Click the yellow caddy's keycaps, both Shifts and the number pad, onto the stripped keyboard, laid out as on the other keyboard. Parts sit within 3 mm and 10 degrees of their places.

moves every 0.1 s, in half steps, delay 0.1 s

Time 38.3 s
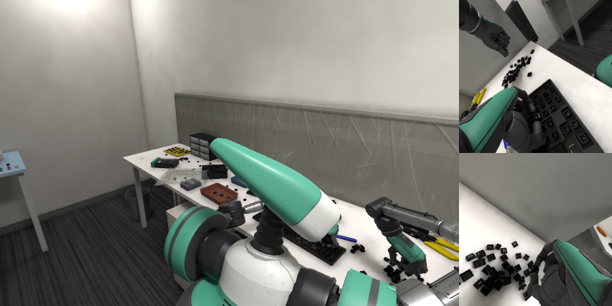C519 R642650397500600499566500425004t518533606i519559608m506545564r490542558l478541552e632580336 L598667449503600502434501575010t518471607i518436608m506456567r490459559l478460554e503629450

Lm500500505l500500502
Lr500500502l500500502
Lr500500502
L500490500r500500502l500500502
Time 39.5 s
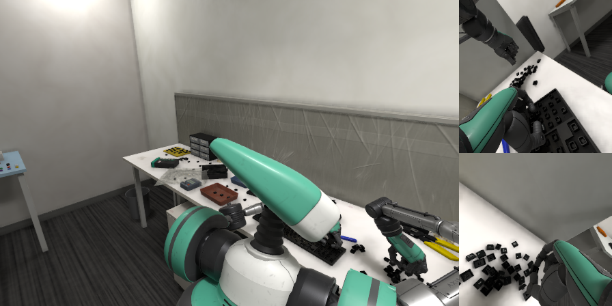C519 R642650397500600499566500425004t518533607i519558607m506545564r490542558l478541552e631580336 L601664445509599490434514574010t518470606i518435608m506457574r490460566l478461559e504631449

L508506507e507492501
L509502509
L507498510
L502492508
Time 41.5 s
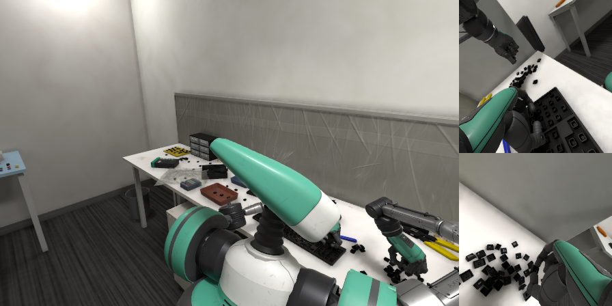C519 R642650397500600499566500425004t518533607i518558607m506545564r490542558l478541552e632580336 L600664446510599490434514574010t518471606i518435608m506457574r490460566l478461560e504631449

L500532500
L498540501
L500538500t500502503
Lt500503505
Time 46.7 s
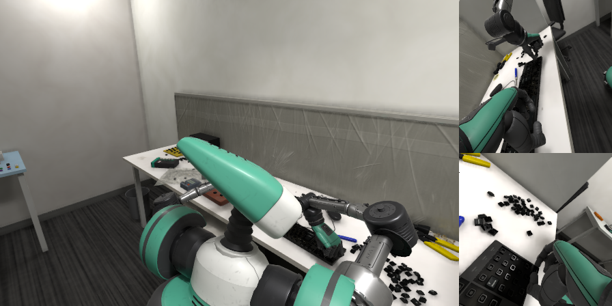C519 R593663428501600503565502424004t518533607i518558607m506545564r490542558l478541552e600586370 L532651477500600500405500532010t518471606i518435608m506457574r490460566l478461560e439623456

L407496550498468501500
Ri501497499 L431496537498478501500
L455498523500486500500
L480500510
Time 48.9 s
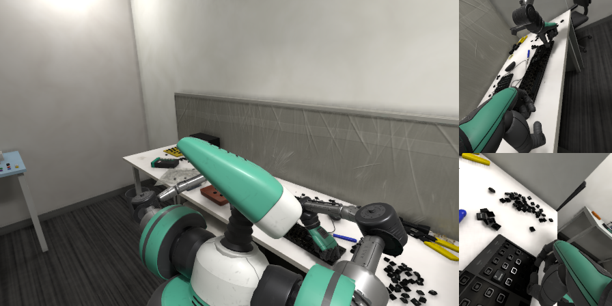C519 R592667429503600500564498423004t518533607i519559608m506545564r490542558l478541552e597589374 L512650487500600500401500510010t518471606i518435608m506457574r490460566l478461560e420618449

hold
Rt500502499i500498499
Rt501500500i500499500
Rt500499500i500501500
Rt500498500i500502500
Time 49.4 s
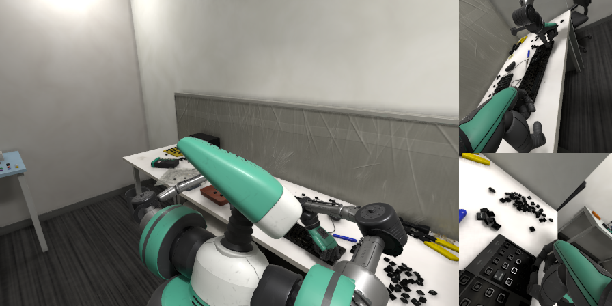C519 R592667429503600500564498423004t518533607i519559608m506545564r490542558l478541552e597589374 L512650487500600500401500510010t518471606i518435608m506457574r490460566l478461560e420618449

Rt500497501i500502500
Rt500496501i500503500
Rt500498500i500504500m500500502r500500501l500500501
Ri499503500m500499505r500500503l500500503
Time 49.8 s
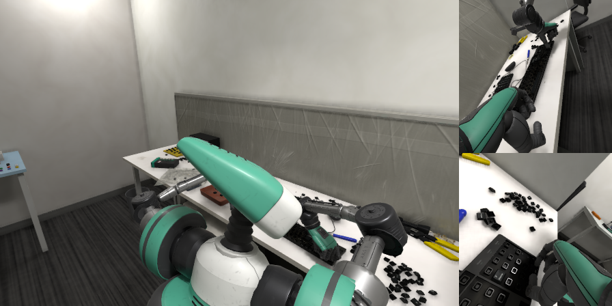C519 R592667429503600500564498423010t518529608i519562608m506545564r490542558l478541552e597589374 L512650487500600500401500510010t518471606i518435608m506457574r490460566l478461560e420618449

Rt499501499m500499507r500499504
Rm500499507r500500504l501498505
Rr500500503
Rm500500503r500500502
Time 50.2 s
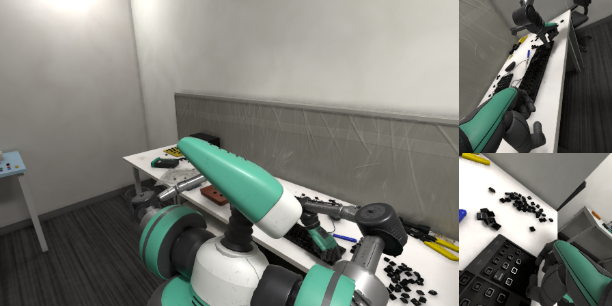C519 R592667429503600500564498423010t517529607i518565608m506543572r490541562l479540557e597589374 L512650487500600500401500510010t518471606i518435608m506457574r490460566l478461560e420618449

Rr500500502l500500502
hold
Rr500500502l500500501
R502492499r500499501
R503482496497500499500
R507480492492500497500r500499501
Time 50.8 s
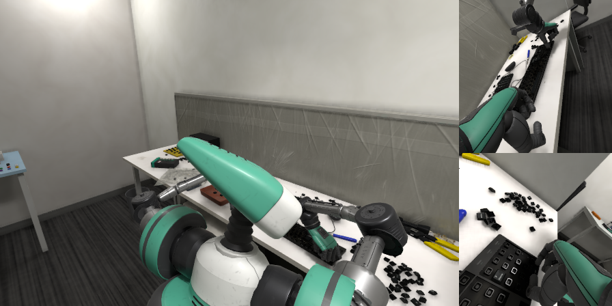C519 R592667429504600500564498423010t517530607i518565608m506543574r490541565l479539559e597589374 L512650487500600500401500510010t518471606i518435608m506457574r490460566l478461560e420618449

R514490484483500493500
R514500484482500491500
R509510491490500494500
R503516496496500497500
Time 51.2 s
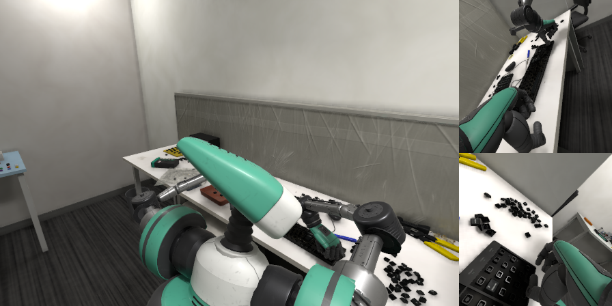C519 R595664427507599491563488424010t517530607i518565608m506543574r490540566l479539559e596589375 L512650487500600500401500510010t518471606i518435608m506457574r490460566l478461560e420618449

R499522498
R500528500
R500536500t501498501e494514510
R502538499t501496503
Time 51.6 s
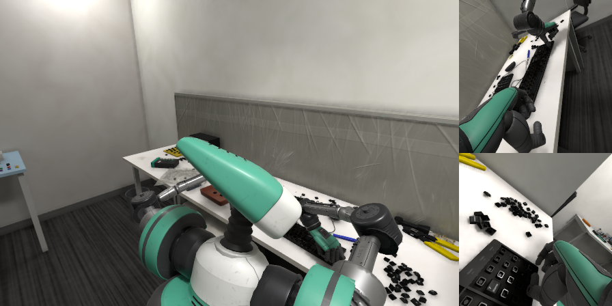C519 R595667426509599490563487424007t517532603i518565608m506543574r490540566l479539559e596591377 L512650487500600500401500510010t518471606i518435608m506457574r490460566l478461560e420618449

hold
R503534496t502493506
Rt502492506
Rt502491507
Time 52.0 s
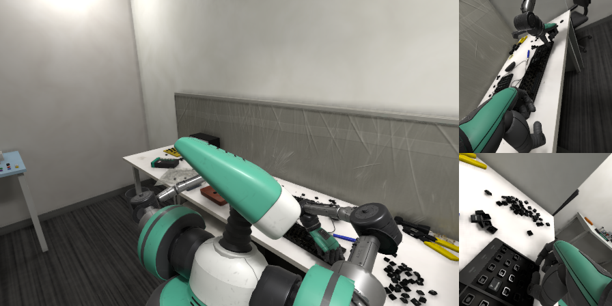C519 R595668427508599492563489423005t517534602i518565608m506543574r490540566l479539559e596590376 L512650487500600500400500510010t518471606i518435608m506457574r490460566l478461560e420618449

R503524496t502491508
R503510496t502490508
R500486500495498498500t502489508
R494454505497494499500t502489508
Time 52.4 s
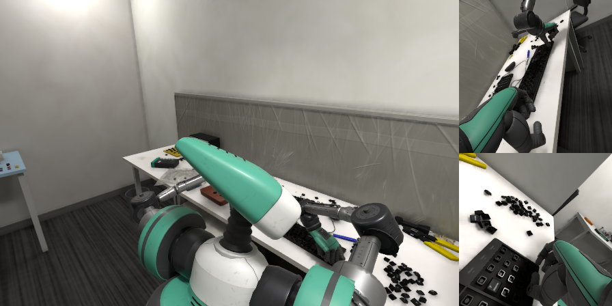C519 R595667426508599491563488423007t517532603i518565608m506543574r490540566l479539559e596590376 L512650487500600500401500510010t518471606i518435608m506457574r490460566l478461560e420618449

R470436520501480502500t501492506
R439438543506456508500t500501500e475458504
R414452560511434512500t499506496e469460509
R402462572511424512500t499507495e463470516 Le497494499
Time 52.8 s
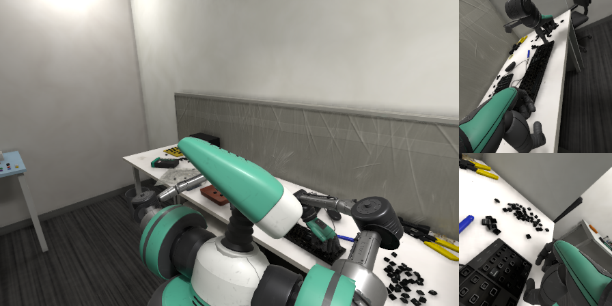C519 R589657431506600494575492435017t519522612i518565608m506543574r490540566l479539559e594584376 L513650487500600500401500510010t518471606i518435608m506457574r490460566l478461560e420618449

R402474572506426508500e458484524
R408482567502432504500e453488526
R426490553501446502500
R451492536501462502500
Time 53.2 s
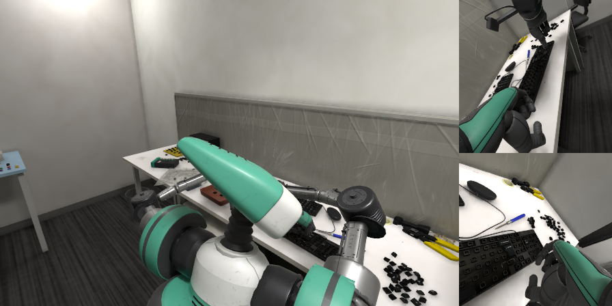C519 R571651445501600500597499476011t518528607i518565608m506543574r490540566l479539559e585580380 L512650487500600500400500510010t518471606i518435608m506457574r490460566l478461560e420617449

R476498519503480501500
R493500508502492499500
hold
hold
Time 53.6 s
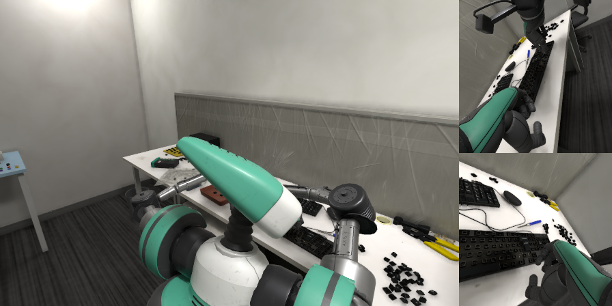C519 R562650452501600500600499500010t518529607i518565608m506543574r490540566l479539559e581579382 L513650487500600500401500510010t518471606i518435608m506457574r490460566l478461560e420617449

hold
B500501500
B501505499
B502511499
B503517498
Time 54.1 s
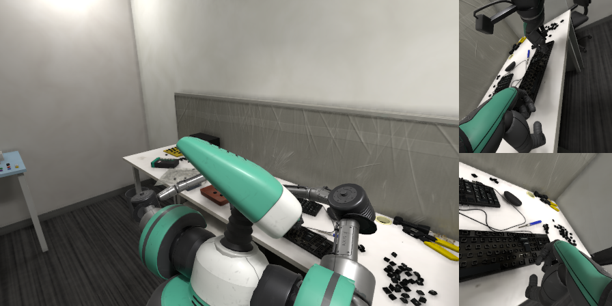C519 R562650452500600500600500500010t518529607i518565608m506543574r490540566l479539559e581579383 L512650488500600500401500510010t518471606i518435608m506457574r490460566l478461560e419617450

B503523498
B504529497
B505534496
B507539495
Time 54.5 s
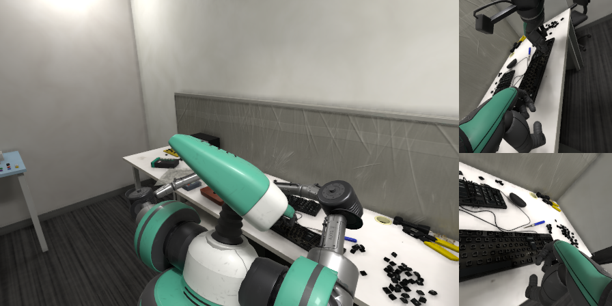C519 R557650457500600500600500499010t518529607i518565608m506543574r490540566l479539559e574579389 L508650493500600500401500511010t518471606i518435608m506457574r490460566l478461560e413617457

B507544495
B508549495
B508554495
B509558494
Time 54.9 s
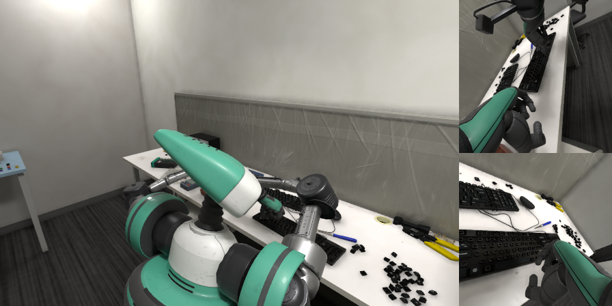C519 R546650468500600500600500498010t518529607i518565608m506543574r490540566l479539559e562579401 L498650505500600500401500512010t518471606i518435608m506457574r490460566l478461560e402617471

B510561493
B511564493
R500500500 B511567493
B511569492
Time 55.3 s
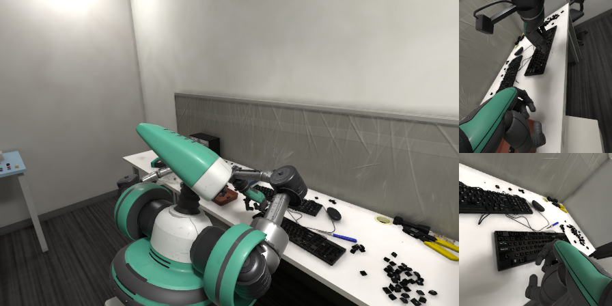C519 R529650488501600500600499496010t518529607i518565608m506543574r490540566l479539559e545579418 L481650525500600500401500514010t518471606i518435608m506457574r490460566l478461560e387617491

B511571492
B511573492
B512575492
B512575492
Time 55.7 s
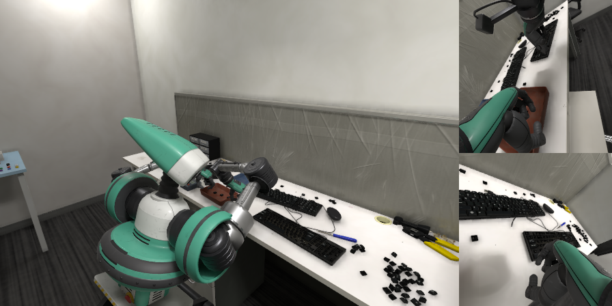C519 R511650508501600500600499493010t518529607i518565608m506543574r490540566l479539559e526579438 L464650547500600500401500516010t518471606i518435608m506457574r490460566l478461560e369617515

B512575492
B512574492
B512574492
B512572492
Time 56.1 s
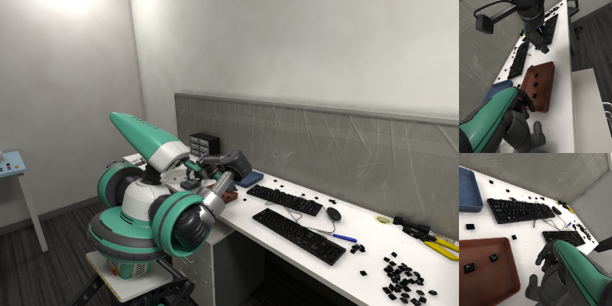C519 R492650531501600500600499491010t518529607i518565608m506543574r490540566l479539559e506579460 L446650571500600500402500519010t518471606i518435608m506457574r490460566l478461560e351617541

B511571492
B511568493
B511566493
B510562494
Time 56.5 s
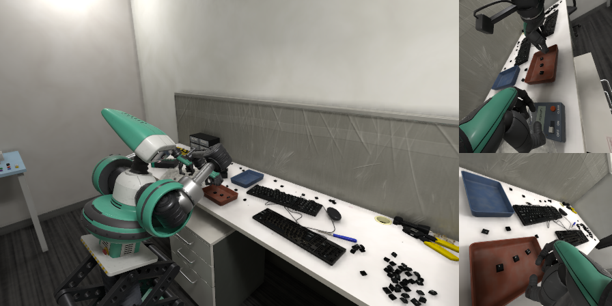C519 R477650550501600500599499489010t518529607i518565608m506543574r490540566l479539559e487579481 L432650591500600500402500521010t518471606i518435608m506457574r490460566l478461560e334617565

B509559494
B509555494
B508551494
B507546495
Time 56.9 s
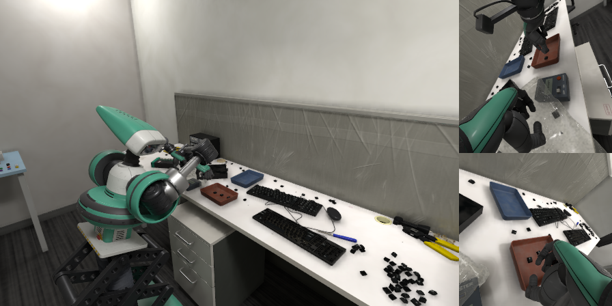C519 R461650571501600500599499487010t518529607i518565608m506543574r490540566l479539559e472579500 L417650613500600500403500523010t518471606i518435608m506457574r490460566l478461560e320617586

B507542496
B506537496
B505531496
B504525497
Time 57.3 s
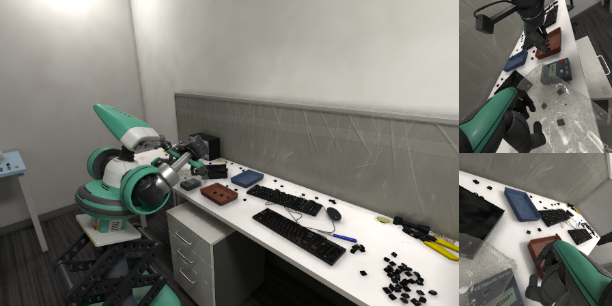C519 R452650584501600500599499486010t518529607i518565608m506543574r490540566l479539559e461579513 L408650627500600500403500524010t518471606i518435608m506457574r490460566l478461560e311617602

B503520498
B502514499
B501508499
B501504500
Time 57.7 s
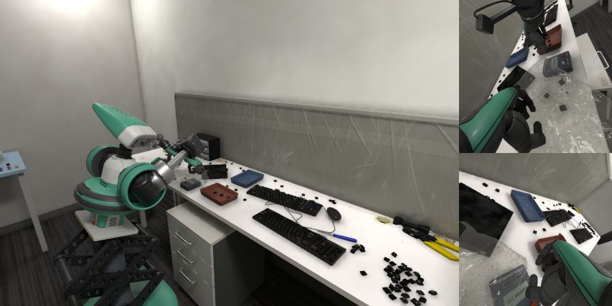C519 R447650591501600500599499485010t518529607i518565608m506543574r490540566l479539559e456579519 L403650634500600500403500525010t518471606i518435608m506457574r490460566l478461560e306617609

B501504499
B501509499
B502516498
B503522498
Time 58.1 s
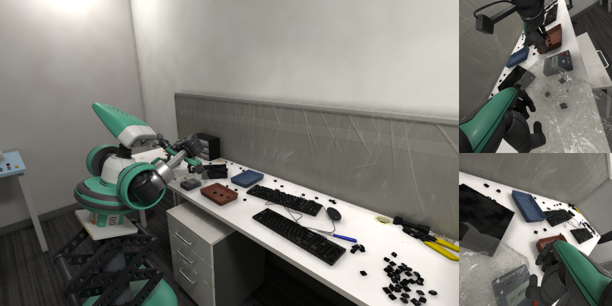C519 R447650592500600500599500485010t518529607i518565608m506543574r490540566l479539559e455579521 L403650634500600500403500525010t518471606i518435608m506457574r490460566l478461560e305617611

B505527497
B505533496
B506538495
B507543495
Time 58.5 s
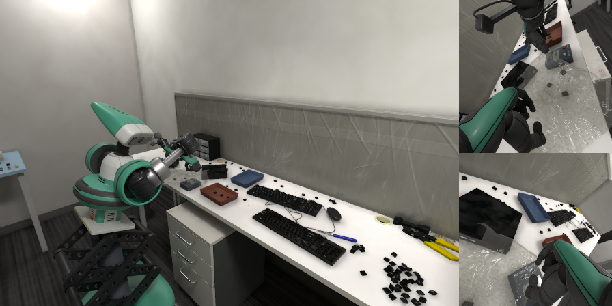C519 R440650600500600500599500484010t518529607i518565608m506543574r490540566l479539559e448579529 L397650644500600500403500526010t518471606i518435608m506457574r490460566l478461560e299617621

B508547495
B508552495
B509556494
B510560493
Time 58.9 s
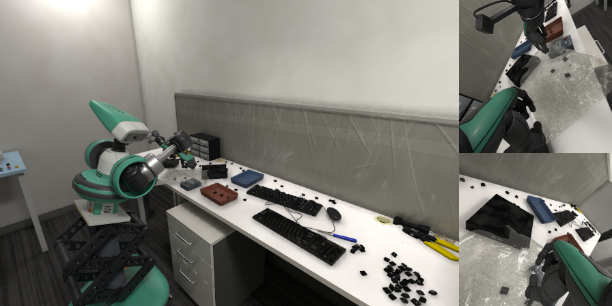C519 R430650615500600500598500482010t518529607i518565608m506543574r490540566l479539559e437579544 L388650659500600500404500527010t518471606i518435608m506457574r490460566l478461560e290617638

B510563493
B511566493
B511569492
B512571492
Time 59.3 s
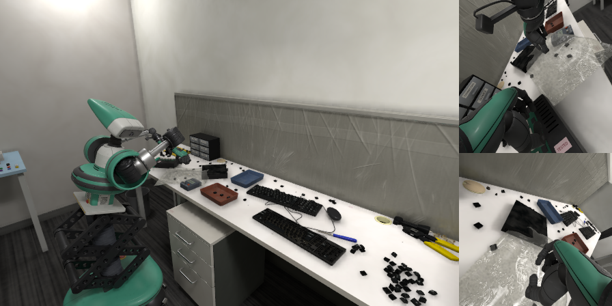C519 R417650636501600500598499480010t518529607i518565608m506543574r490540566l479539559e423579564 L376650680500600500404500529010t518471606i518435608m506457574r490460566l478461560e277617661

B512572492
B512574492
B512575491
B512575491
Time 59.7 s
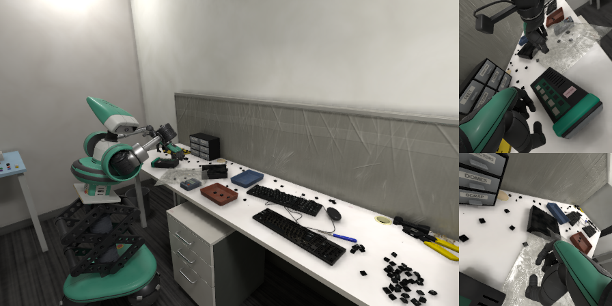C519 R404650656501600500598499478010t518529607i518565608m506543574r490540566l479539559e406579588 L364650702500600500405500531010t518471606i518435608m506457574r490460566l478461560e263617688

B513575492
B512574492
B512573492
B512572492
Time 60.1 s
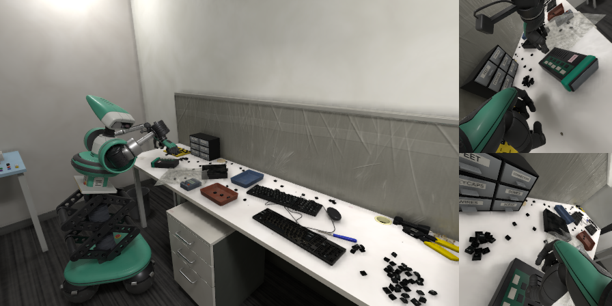C519 R388650684501600500597499476010t518529607i518565608m506543574r490540566l479539559e390579613 L349650731500600500406500534010t518471606i518435608m506457574r490460566l478461560e249617716

B512570492
B511567492
B510565493
B510562493
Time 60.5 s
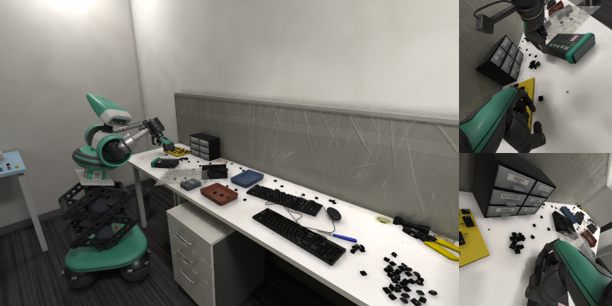C519 R375650708501600500596499473010t518529607i518565608m506543574r490540566l479539559e375579636 L337650756500600500407500536010t518471606i518435608m506457574r490460566l478461560e237617743

B510558493
B509554494
B508549495
B507545495
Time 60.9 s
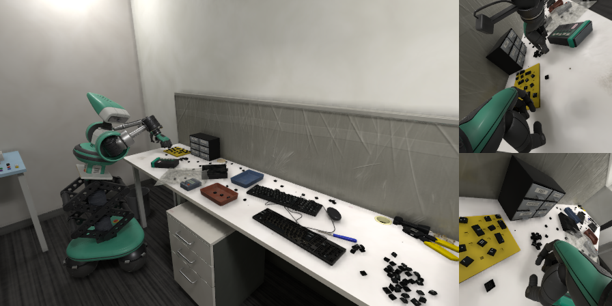C519 R364650728501600500596499471010t518529607i518565608m506543574r490540566l479539559e363579656 L327650777500600500407500538010t518471606i518435608m506457574r490460566l478461560e228617766

B506540495
B505535496
B505529497
B504524498
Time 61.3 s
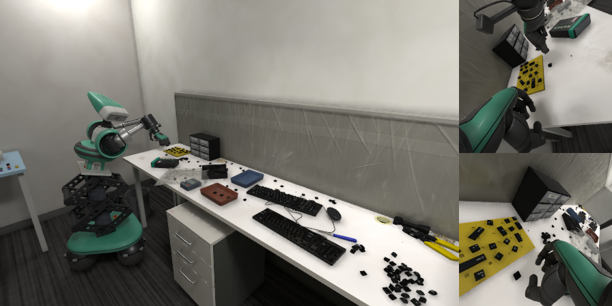C519 R357650742501600500595499470010t518529607i518565608m506543574r490540566l479539559e355579670 L321650791500600500408500539010t518471606i518435608m506457574r490460566l478461560e221617782

B503519498
B502513498
B501507499
hold
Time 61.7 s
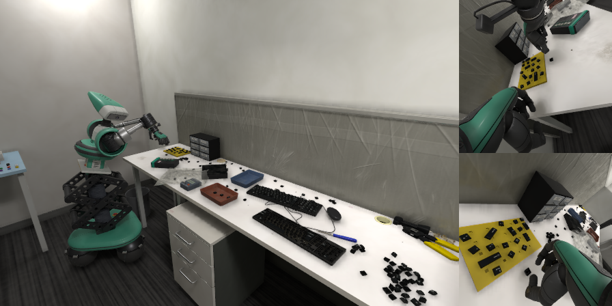C519 R354650749501600500595499469010t518529607i518565608m506543574r490540566l479539559e352579677 L318650798500600500408500540010t518471606i518435608m506457574r490460566l478461560e218617790

hold
hold
hold
hold
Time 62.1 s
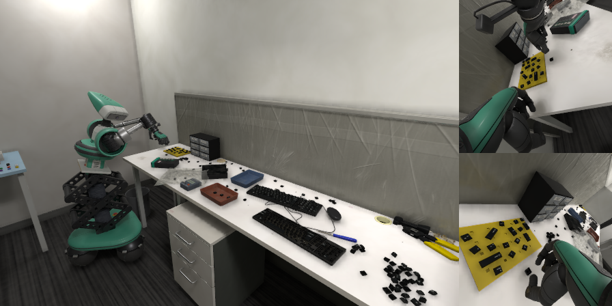C519 R354650749501600500595499469010t518529607i518565608m506543574r490540566l479539559e351579678 L318650798500600500408500540010t518471606i518435608m506457574r490460566l478461560e218617790

R509502504
R522508511
R538522521500498500500e509536509
R550538528e515562512
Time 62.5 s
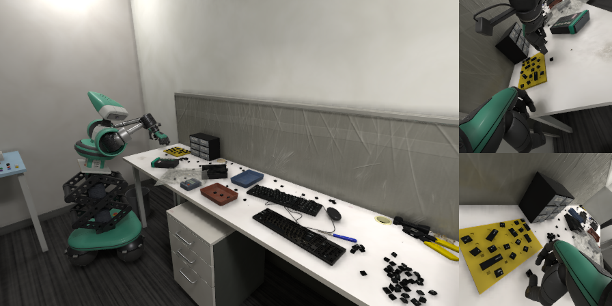C519 R356651750501600500595499469010t518529607i518565608m506543574r490540566l479539559e351580678 L317650798500600500408500540010t518471606i518435608m506457574r490460566l478461560e218617790

R551554530e514574513
R542560526e508572512
R526552516e505558506
R515532508e504536503
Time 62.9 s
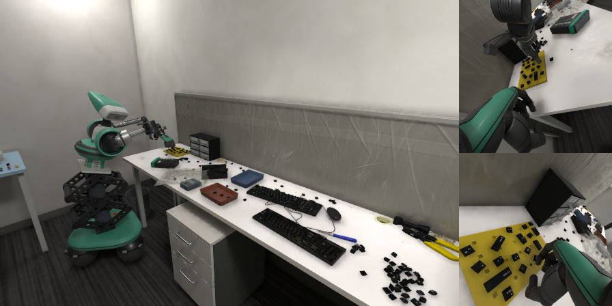C519 R366661756500600499595500470010t518529607i518565608m506543574r490540566l479539559e354594681 L318650798500600500408500540010t518471606i518435608m506457574r490460566l478461560e218617790

R506514504
hold
hold
hold
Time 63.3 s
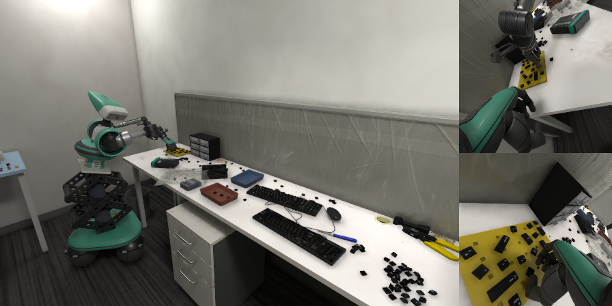C519 R368666758500600500596500471010t518529607i518565608m506543574r490540566l479539559e354599682 L318650798500600500408500540010t518471606i518435608m506457574r490460566l478461560e218617790

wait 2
R498506501498498501500
R496514502e498520505
R496520502e499526503
R498518501e501522502
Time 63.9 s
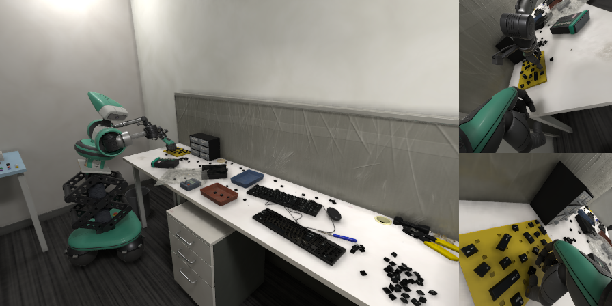C519 R367668758500600499596500471010t518529607i518565608m506543574r490540566l479539559e354601682 L318650798500600500408500540010t518471606i518435608m506457574r490460566l478461560e218617790

R500510500
hold
hold
hold
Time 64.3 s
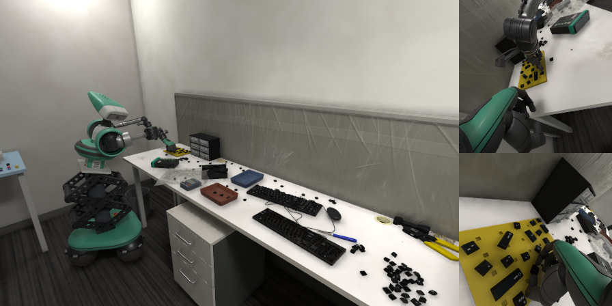C519 R367669758500600499596500471010t518529607i518564608m506543574r490540566l479539559e354604682 L318650798500600500408500540010t518471606i518435608m506457574r490460566l478461560e218617790

Ri500497500
Rt500502500i501495500
Rt500503500
Rt500504500i501495500
Rt500504500i500495500
Rt500500499i500499499
